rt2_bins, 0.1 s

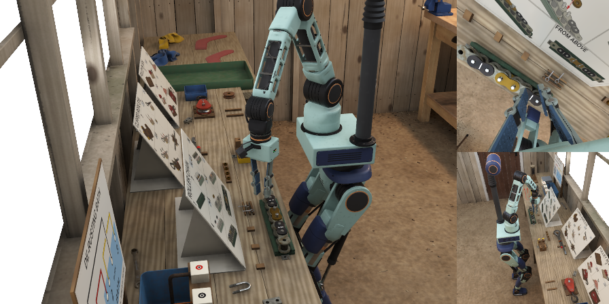R 297 306 110, -2 -2 -100, 77 -63 -1, 26. Base. Camera 523 1754 1007, -7 -88 -46, -99 10 -3

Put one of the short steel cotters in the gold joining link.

0 134 118 127 127 130 97 213 128 128 128
